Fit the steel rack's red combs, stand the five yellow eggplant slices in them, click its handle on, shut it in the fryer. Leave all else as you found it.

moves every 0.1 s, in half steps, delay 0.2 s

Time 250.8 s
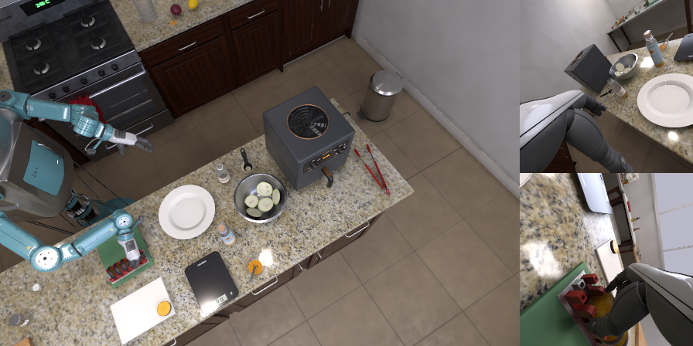C564 R332840311458587473553500415034t516512625i515580626m506544572e283780302 L347779413500600500401500488096t515512623i521394624m504394625e282771456

Rt500499500i500501500m500500499
Rt500498500i500502500
Rt500498500i500502500
Rt500497500i500503500
Rt500494500i500506500m500500501
Rt500490500i500510500m500500502
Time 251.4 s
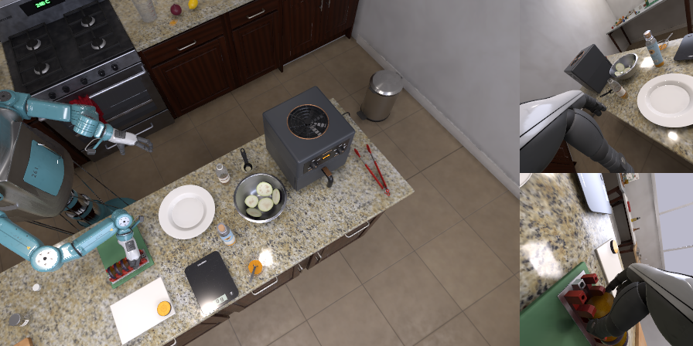C564 R332840311458587473553500415038t516510625i515582626m506543571e283780302 L347779413500600500401500488096t515512623i521394624m504394625e282771456

Rt500493500m500500502
Rm500500502
R500498500
R500484500
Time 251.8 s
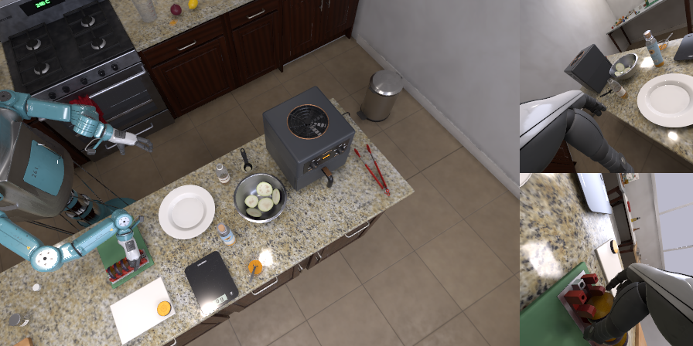C564 R332840311458587473553500415051t516502625i515592626m506543573e283780302 L347779413500600500401500488096t515512623i521394624m504394625e282771456

R502468498
R508460494504502494500
R518462489505504486500
R529472481509504478500
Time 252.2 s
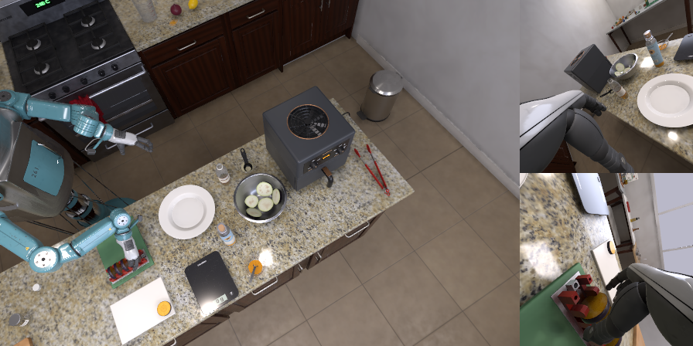C564 R333834310460588474553500415051t515502625i515592626m506543574e282778300 L347779413500600500401500488096t515512623i521394624m504394625e282771456

R537484474511506469500
R541492472513508467500
R541494472515506467500
R541494472512506465500e481490473
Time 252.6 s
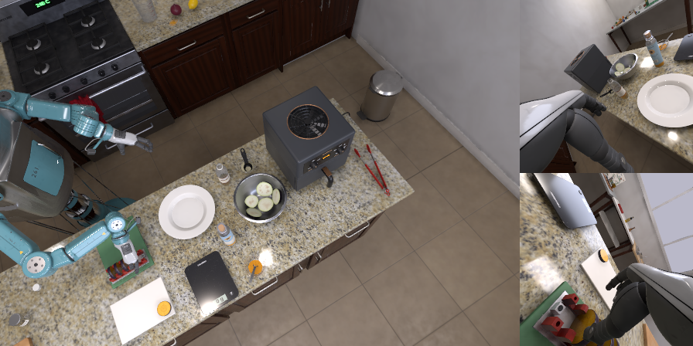C564 R341830306477596483549496413051t515502625i515592626m506543574e280776295 L347779413500600500401500488096t515512623i521394624m504394625e282771456

R541494472512506465500
R539496470512506465500
R537498468514508465500
R533502467514508465500
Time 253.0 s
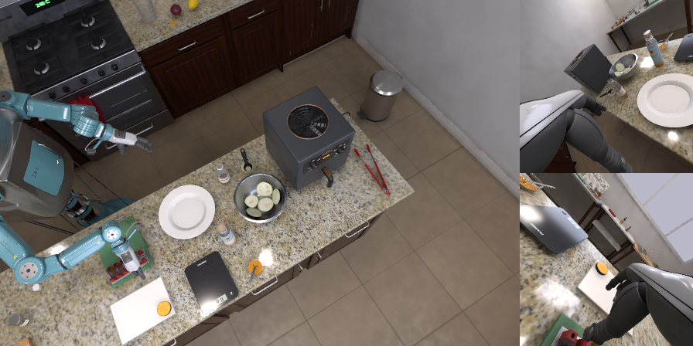C564 R351829300501600493543493410051t515502625i515592626m506543574e276774290 L347779413500600500401500488096t515512623i521394624m504394625e282771456

R530502465512506465500
R528506463512506465500
R526508461512508465500
R522512459513508467500
